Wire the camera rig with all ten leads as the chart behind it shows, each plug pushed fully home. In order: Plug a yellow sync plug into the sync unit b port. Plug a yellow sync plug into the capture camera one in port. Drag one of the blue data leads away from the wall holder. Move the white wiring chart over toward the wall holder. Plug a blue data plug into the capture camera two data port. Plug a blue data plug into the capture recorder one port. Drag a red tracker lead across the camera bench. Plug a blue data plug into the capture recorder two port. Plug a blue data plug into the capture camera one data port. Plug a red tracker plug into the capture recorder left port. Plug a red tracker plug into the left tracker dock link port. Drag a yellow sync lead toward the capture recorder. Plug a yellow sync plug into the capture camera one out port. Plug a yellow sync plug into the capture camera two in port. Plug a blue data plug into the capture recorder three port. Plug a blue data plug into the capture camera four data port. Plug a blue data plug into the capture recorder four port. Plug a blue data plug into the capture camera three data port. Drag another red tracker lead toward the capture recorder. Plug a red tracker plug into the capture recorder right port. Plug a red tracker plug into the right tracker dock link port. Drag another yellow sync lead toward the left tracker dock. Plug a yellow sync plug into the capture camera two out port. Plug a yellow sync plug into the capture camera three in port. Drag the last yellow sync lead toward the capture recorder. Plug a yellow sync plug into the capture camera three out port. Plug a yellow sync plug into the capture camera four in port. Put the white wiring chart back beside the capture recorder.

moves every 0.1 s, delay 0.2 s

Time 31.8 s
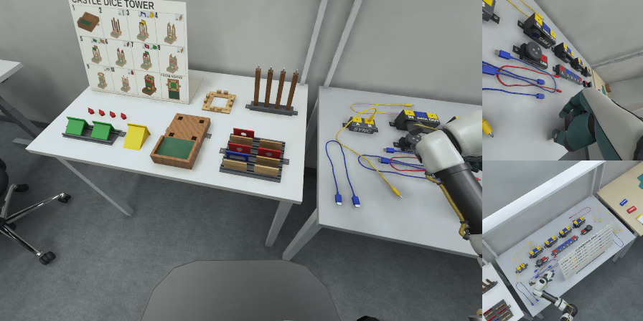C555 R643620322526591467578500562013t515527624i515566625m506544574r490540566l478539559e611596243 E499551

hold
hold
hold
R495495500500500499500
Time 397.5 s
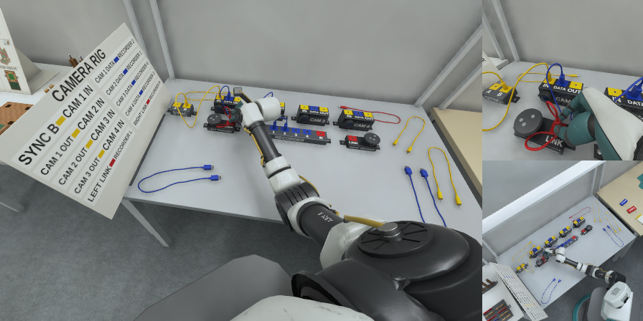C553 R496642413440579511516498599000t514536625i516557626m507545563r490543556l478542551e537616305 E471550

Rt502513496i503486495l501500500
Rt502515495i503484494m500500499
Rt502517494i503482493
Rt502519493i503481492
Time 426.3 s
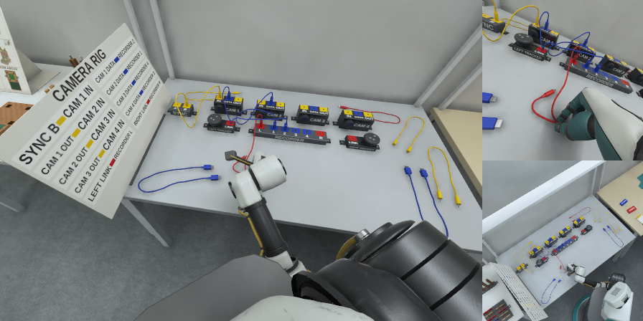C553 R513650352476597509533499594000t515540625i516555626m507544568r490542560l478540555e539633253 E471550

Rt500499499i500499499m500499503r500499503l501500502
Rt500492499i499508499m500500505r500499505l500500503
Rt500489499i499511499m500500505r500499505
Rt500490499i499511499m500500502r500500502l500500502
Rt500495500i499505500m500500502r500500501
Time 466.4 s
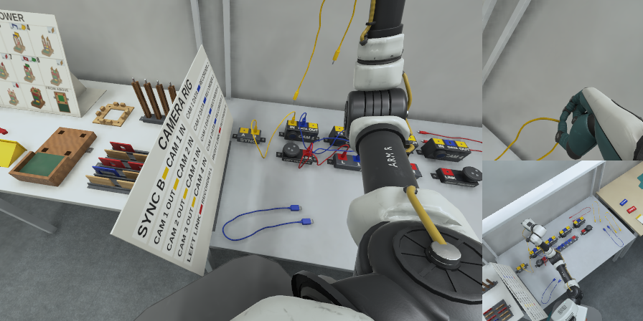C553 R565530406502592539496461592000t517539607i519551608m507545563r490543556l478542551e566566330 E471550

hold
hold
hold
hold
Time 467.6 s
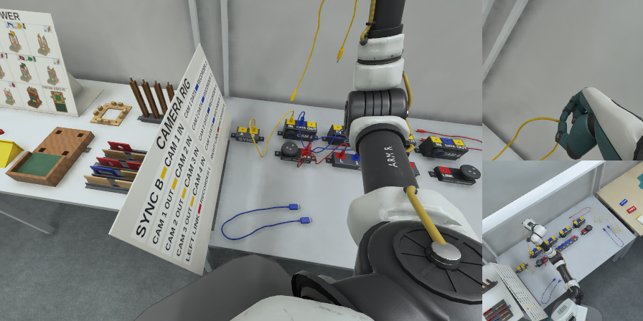C553 R565531405503592538496462592000t517539607i519551608m507545563r490543556l478542551e568566327 E471550

R504496493501500501500 B440500453
B437501450
B438501450
B445500455
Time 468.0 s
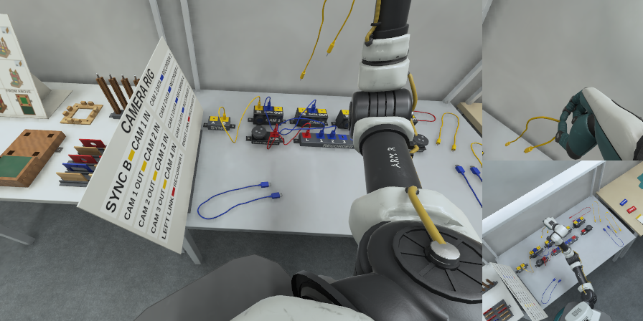C553 R565530405502592539497461592000t517539607i519551608m507545563r490543556l478542551e567566329 E471550

R494500503 B454500463
B467500473
B481500484
hold
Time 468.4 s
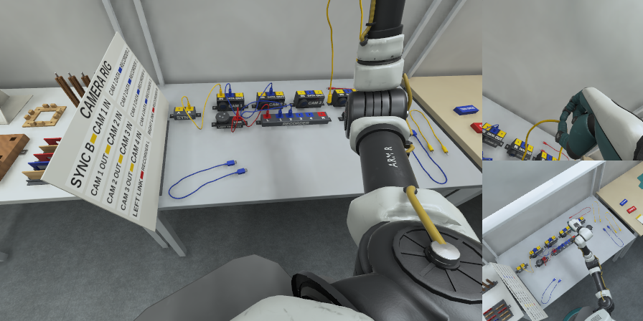C552 R564530406501592539496461592000t517539607i519551608m507545563r490543556l478542551e564567332 E471550

hold
hold
hold
hold
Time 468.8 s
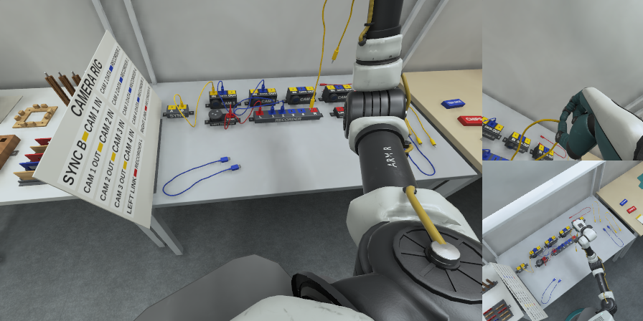C553 R564531406502592539496461592000t517539607i519551608m507545563r490543556l478542551e566566329 E471550

hold
hold
hold
hold
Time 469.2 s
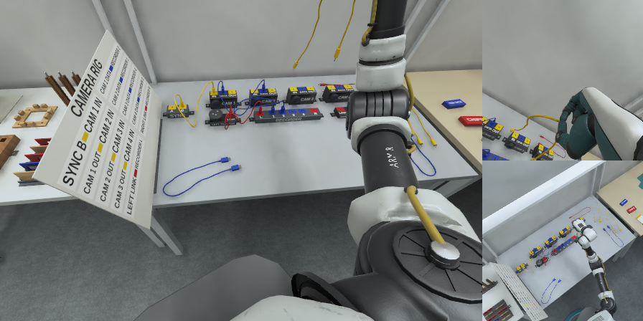C553 R565530406502592539496461592000t517539607i519551608m507545563r490543556l478542551e566566330 E471550

hold
hold
hold
hold
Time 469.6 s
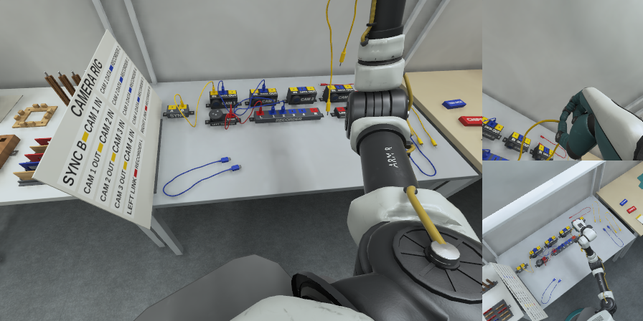C553 R564531406502592539496461592000t517539607i519551608m507545563r490543556l478542551e566566330 E471550

hold
hold
hold
hold
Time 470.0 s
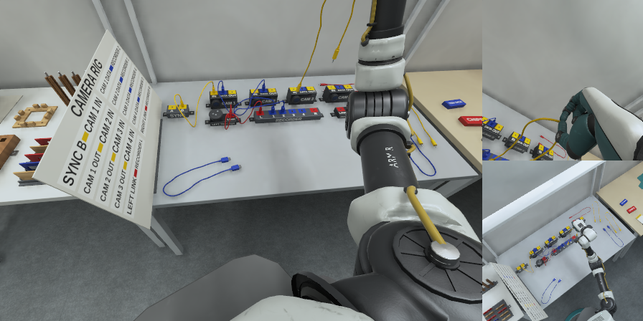C553 R565531406502592539496461592000t517539607i519551608m507545563r490543556l478542551e566566330 E471550

hold
hold
hold
hold
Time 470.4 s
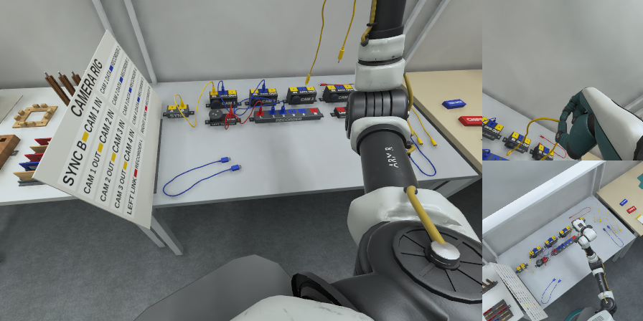C553 R564531406502592539496461592000t517539607i519551608m507545563r490543556l478542551e566566330 E471550

hold
hold
hold
hold
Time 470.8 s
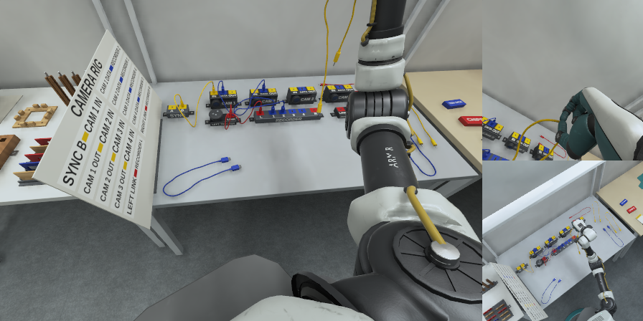C553 R565531406502592539496461592000t517539607i519551608m507545563r490543556l478542551e566566330 E471550

hold
hold
hold
hold
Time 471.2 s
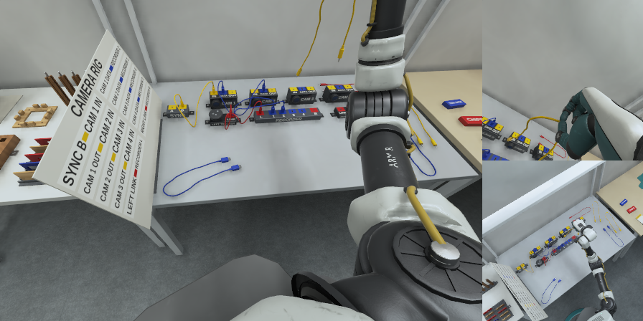C553 R565531406502592539496461592000t517539607i519551608m507545563r490543556l478542551e566566330 E471550

hold
hold
hold
hold
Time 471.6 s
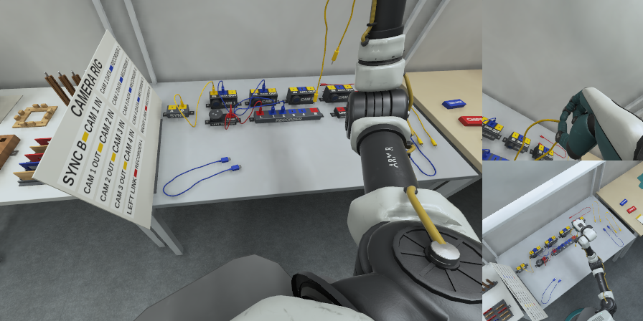C553 R565531406502592539496461592000t517539607i519551608m507545563r490543556l478542551e566566330 E471550

hold
hold
hold
hold
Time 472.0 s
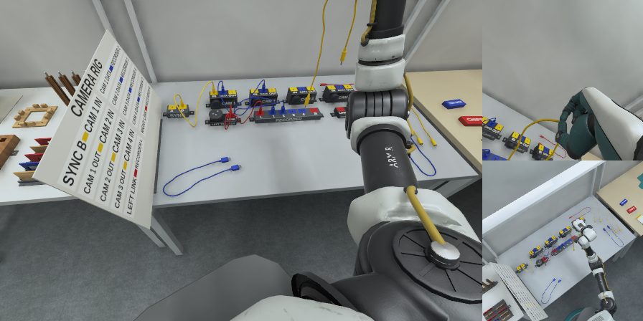C553 R565531406502592539496461592000t517539607i519551608m507545563r490543556l478542551e566566330 E471550

hold
hold
hold
hold
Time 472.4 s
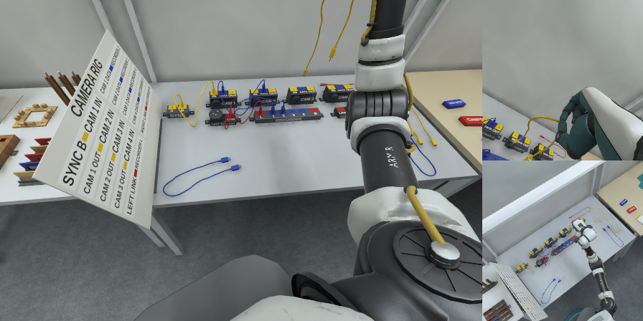C553 R565531406502592539496461592000t517539607i519551608m507545563r490543556l478542551e566566330 E471550

hold
hold
hold
hold
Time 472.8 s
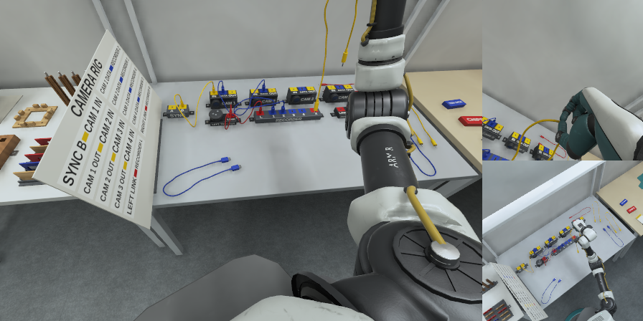C553 R565531406502592539496461592000t517539607i519551608m507545563r490543556l478542551e566566330 E471550

hold
hold
hold
hold
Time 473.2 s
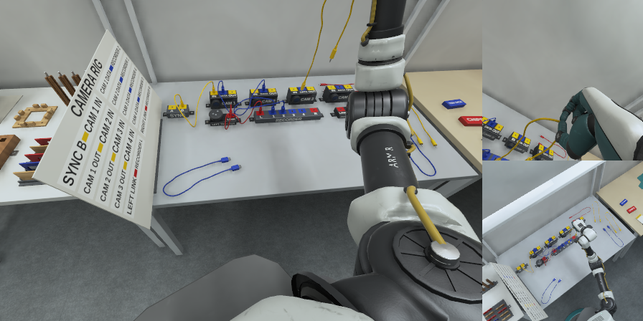C553 R565531406502592539496461592000t517539607i519551608m507545563r490543556l478542551e566566330 E471550

hold
hold
hold
hold
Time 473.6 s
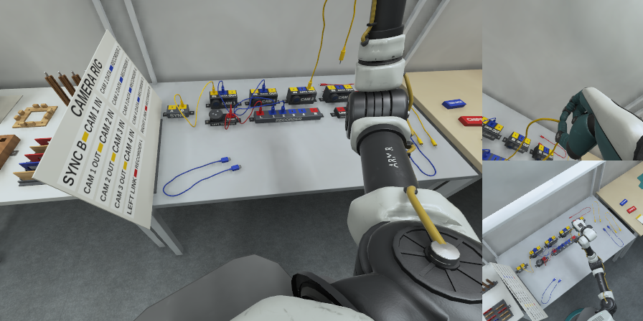C553 R565531406502592539496461592000t517539607i519551608m507545563r490543556l478542551e566566330 E471550

R506504497497498498500
R513510497494495496500
R520516496491493494500
R523518496490492494500
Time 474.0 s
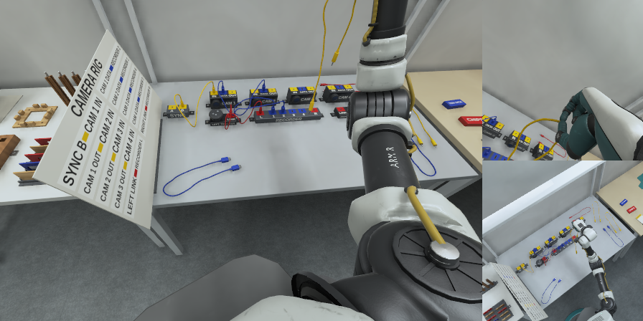C553 R567533405503593536493465593000t517539607i519551608m507545563r490543556l478542551e569566329 E471550

R526522496489490493500
R530524496489489493500
R534528495489487493500
R536530495489487494500
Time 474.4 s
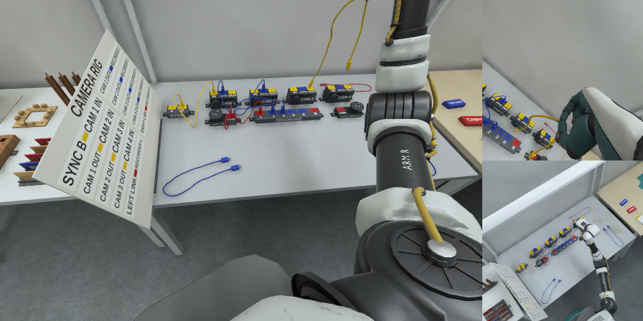C553 R577542404508597523479479596000t517539607i519551608m507545563r490543556l478542551e576564325 E471550

R533531494490488495500
R529532494490488495500
R522536493490488496500
R513539493490487496500
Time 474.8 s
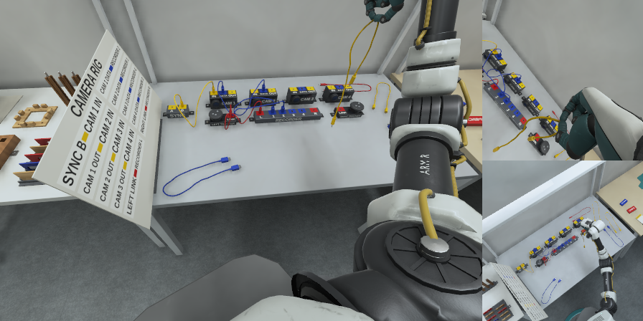C553 R588553402511599512464493593000t517539607i519551608m507545563r490543556l478542551e584563321 E471550

R496539491490485498500
R478536490490482499500
R466530488491482500500
R460525488493484500500
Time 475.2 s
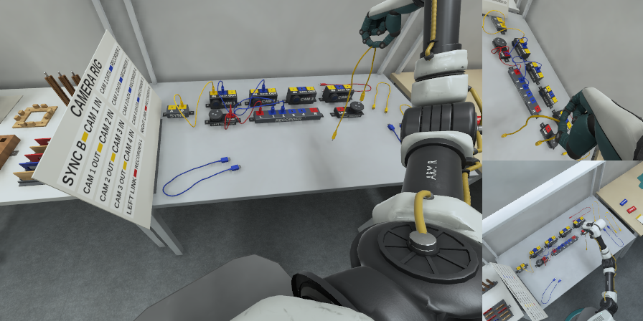C553 R590570399514599499445508583000t517539607i519551608m507545563r490543556l478542551e588566317 E471550

R459521488494487500500
R458522488494488500500
R460522488494491500500
R461522488495493499500
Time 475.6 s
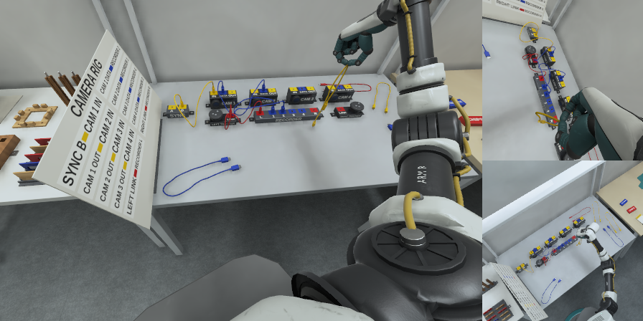C553 R575580395515599493430516569000t517539607i519551608m507545563r490543556l478542551e586572317 E471550

R462524488496495499500
R462528488497496499500
R463531489498497499500
R464533489498498499500
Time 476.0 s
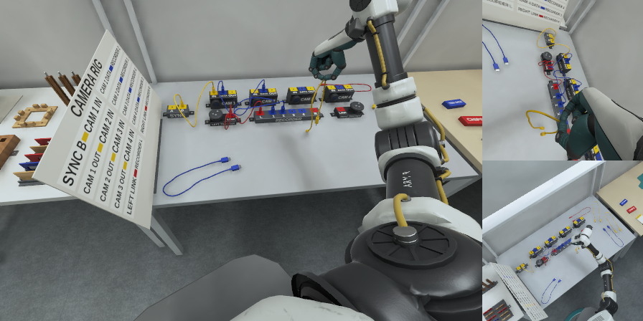C553 R561590391517598489425520563000t517539607i519551608m507545563r490543556l478542551e583579317 E471550

R467533489
R469532490
R469532490501500501500
R468533490501500502500
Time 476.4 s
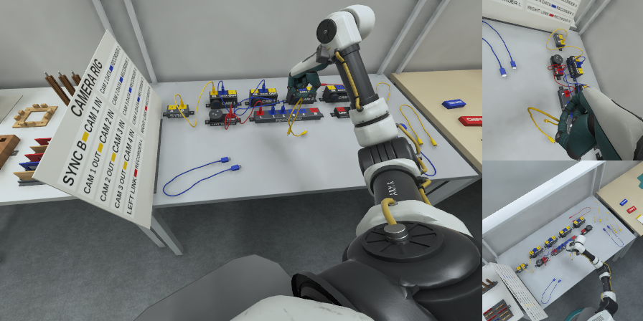C553 R548603387518597487424522561000t517539607i519551608m507545563r490543556l478542551e578589314 E471550

R470533491502500503500
R472533492502500503500
R472536491503500503500
R473539491503501504500
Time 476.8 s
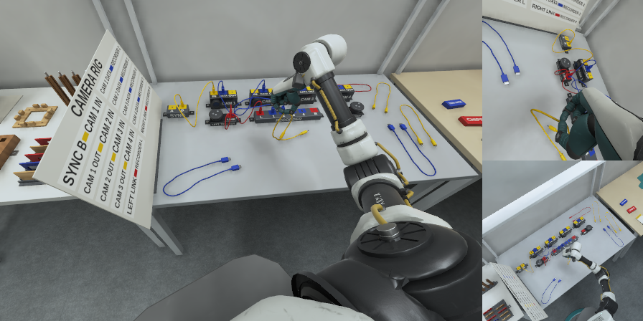C553 R536616385515598489423519561000t517539607i519551608m507545563r490543556l478542551e573599310 E471550

R473541490504501504500
R474541491504501505500
R475539492504501505500
R477537492504501505500
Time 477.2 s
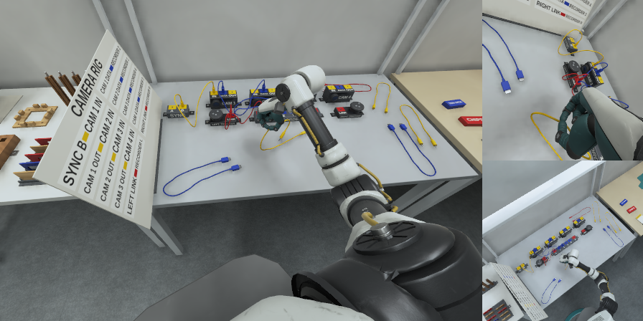C553 R526632382510599494423512563000t517539607i519551608m507545563r490543556l478542551e568610303 E471550

R480534493505501504500
R482532494505501503500
R485528495504501503500
R488524495503501502500
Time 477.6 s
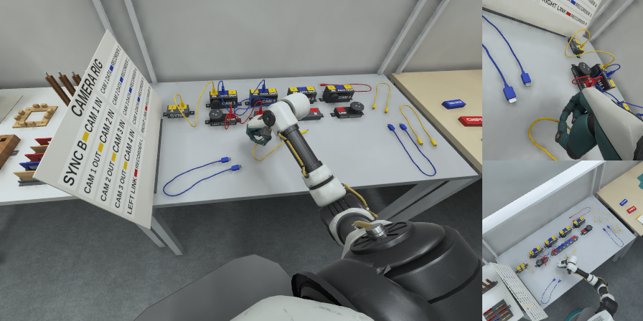C553 R518646380505600499424504564000t517539607i519551608m507545563r490543556l478542551e562618295 E471550

R492517496503501501500
R494513497
R497506498
hold
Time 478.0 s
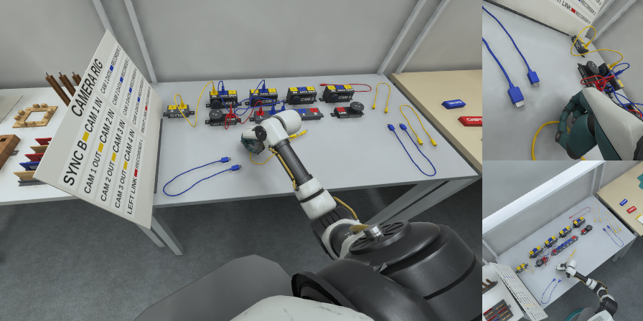C553 R514655379503600502424501565000t517539607i519551608m507545563r490543556l478542551e558622290 E471550

hold
hold
Rt502515490i503486490m500500501l500500501
Rt501507495i501496495m500498503r500499502l501498502
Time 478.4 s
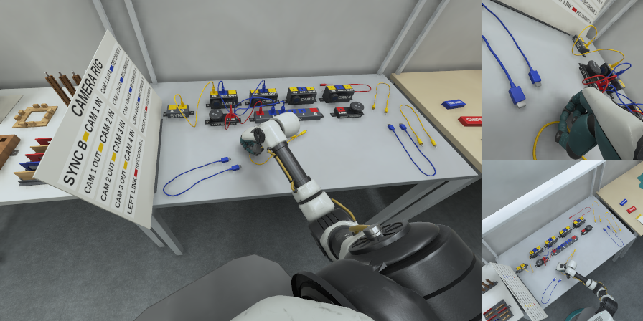C553 R514655379503600503424500565000t517539607i519551608m507545563r490543556l478542551e558622290 E471550

Rt500496500i499507499m500500506r500498507l501497505
Rt500492501i498511500m500499507r500498508l501498507
Rt500490502i498512501r500499506
Rt500494500i499506501m500500502r500500504
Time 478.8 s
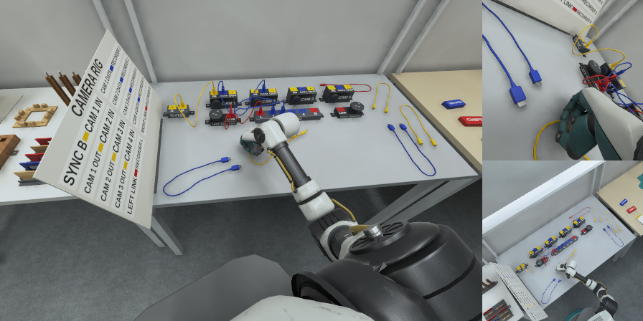C553 R514656379503600502424501565000t517536606i518558607m507544569r490541562l479539556e558622290 E471550

Rt500498499m500500502r500500502l500500502
Ri500499500m500500504l500500501
hold
R500496499
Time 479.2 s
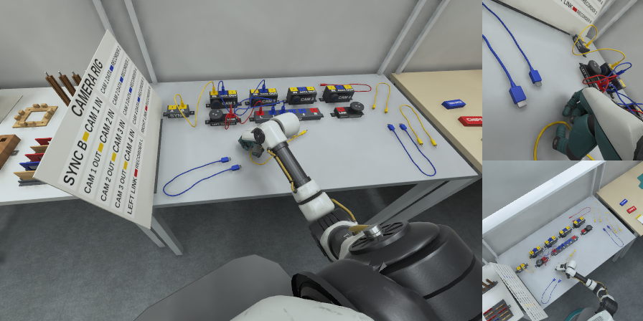C553 R514655379503600502424500565008t517530606i518564608m507543572r490540566l479539560e558622290 E471550

R500492499
R500485499
R499477499
R499469499
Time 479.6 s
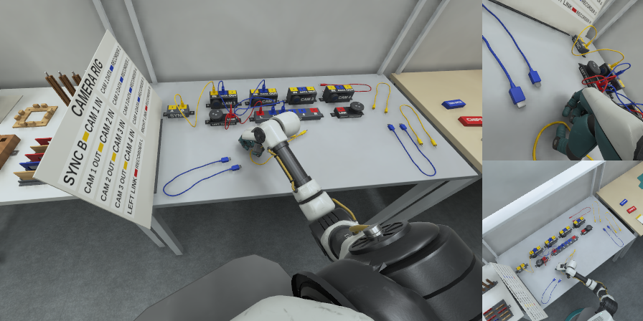C553 R514653379503600502424501565008t517530606i518563608m507543574r490540566l479539560e558622290 E471550

R499472499
R500482499
R500493499500500501500
R500498499
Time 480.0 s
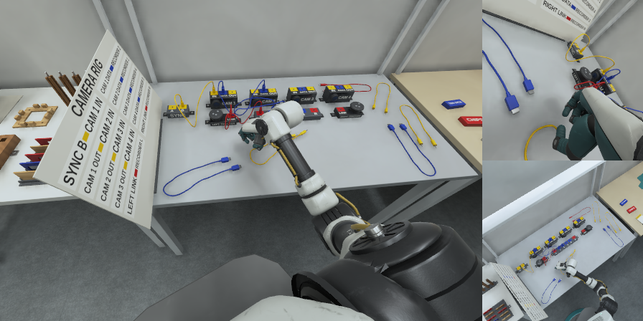C553 R514644379503600503424500565008t517530606i518563608m507543574r490540566l479539560e560620293 E471550

hold
R501498497500501499500t500497500i500503499
R508496491501502498500
R518493482502504496500
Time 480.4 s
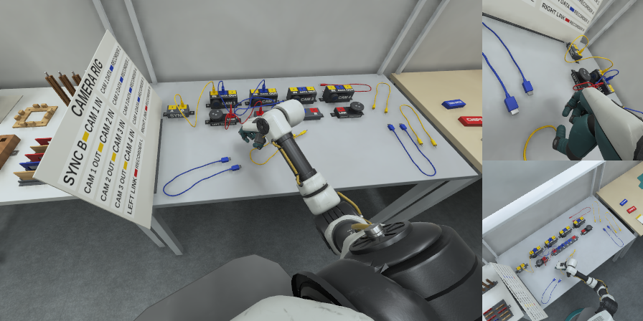C553 R514644379502600503425500566009t517530606i518564608m507543574r490540566l479539560e560620293 E471550

R531489472503507493500
R539486464503509491500
R543485461503510491500
R540486462503510491500
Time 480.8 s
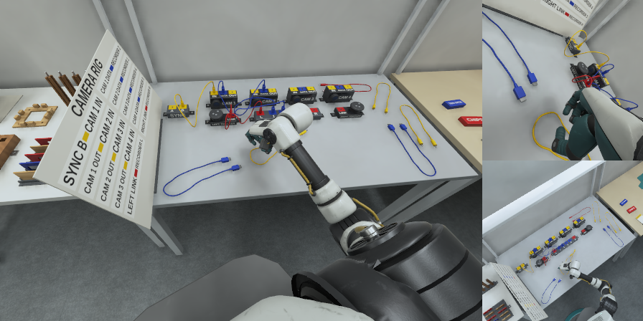C553 R525641370510599505430503572012t517527606i518566607m507543575r490540566l479539560e575617286 E471550

R530489470502507493500
R519493480501505495500
R508496490
hold
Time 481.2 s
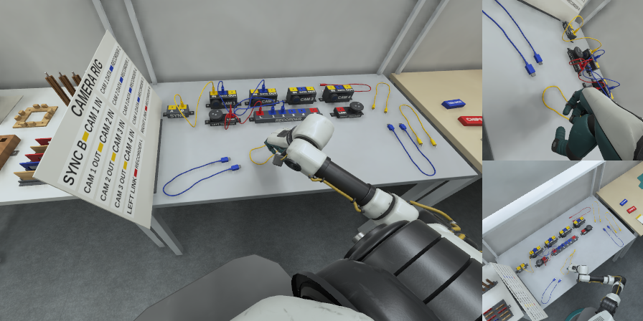C553 R537637359520598507438507578012t517527606i518566607m507543575r490540566l479539560e599599281 E471550

hold
R499499500
hold
hold
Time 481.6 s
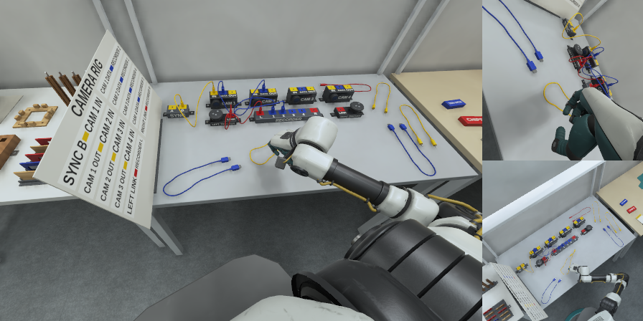C553 R538637358521598507439508579012t517527606i518566607m507543575r490540566l479539560e602595281 E471550

hold
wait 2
R497500501
hold
hold
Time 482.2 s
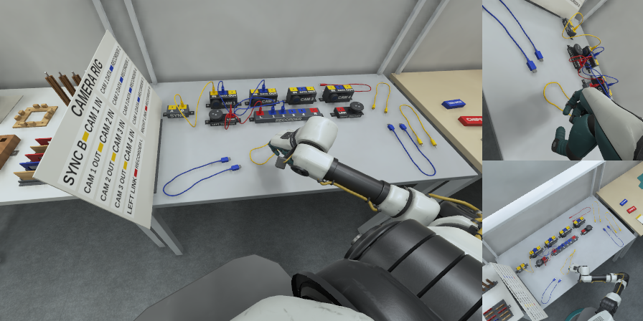C553 R538637358521598507439508579012t517527606i518566607m507543575r490540566l479539560e602595281 E471550

hold
hold
B503498500
B511490500
B522480501
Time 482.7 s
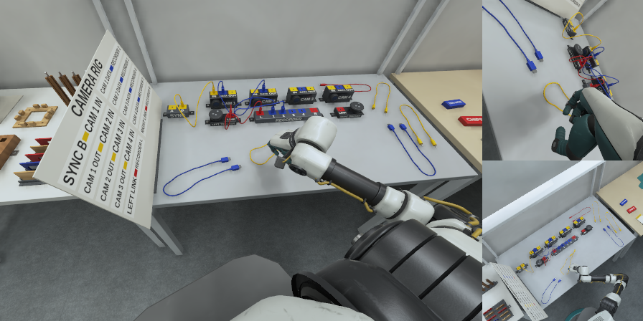C553 R538637358521598507439508579012t517527606i518566607m507543575r490540566l479539560e600597281 E471550

B533470501
B542463501
B546460501
B545460502
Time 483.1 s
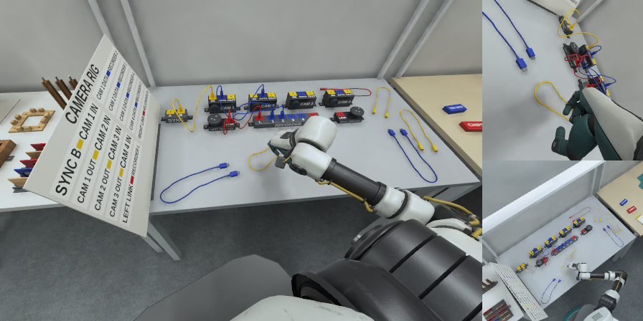C552 R538637359521597507439507579012t517527606i518566607m507543575r490540566l479539560e601598286 E471550

B540464502
B533471501
B522481500
B510491500
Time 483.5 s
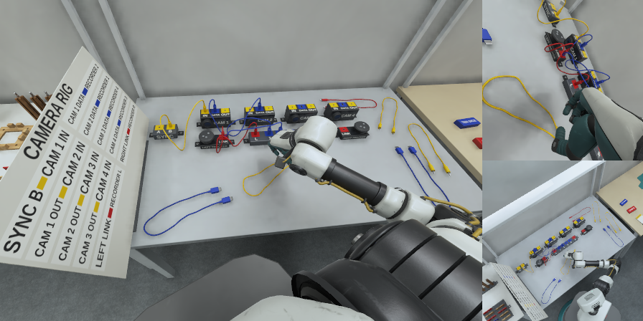C553 R538638357521598506439508579012t517527606i518566607m507543575r490540566l479539560e600597281 E471550

hold
hold
hold
hold
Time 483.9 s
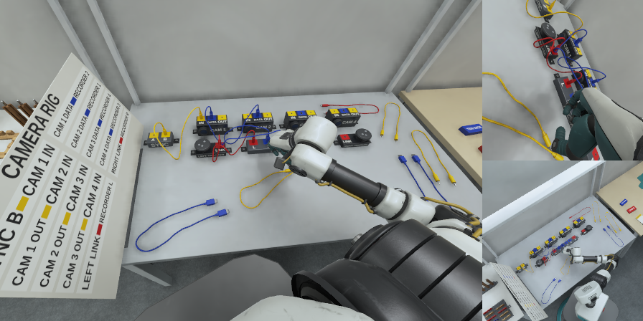C553 R537637357521598507439508579012t517527606i518566607m507543575r490540566l479539560e600597279 E471550

hold
hold
hold
hold
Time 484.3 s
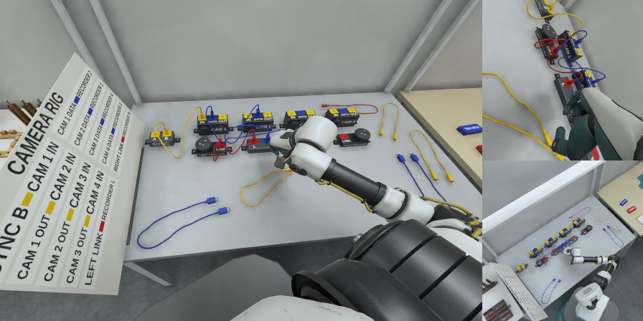C553 R538637358521598507439508579012t517527606i518566607m507543575r490540566l479539560e600597280 E471550

Ri500500501
Rt501498504i499504506
R499499500t501489513i497514515
Rt502474517i497529516
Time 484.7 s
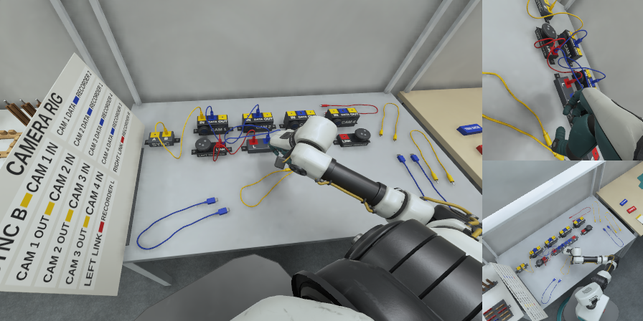C553 R538637358521598507439508579013t517527606i518566607m507543575r490540566l479539560e600597280 E471550

Rt500466512i499531509
Rt498474504i501519502
Rt496487499i501509498
Rt497495499
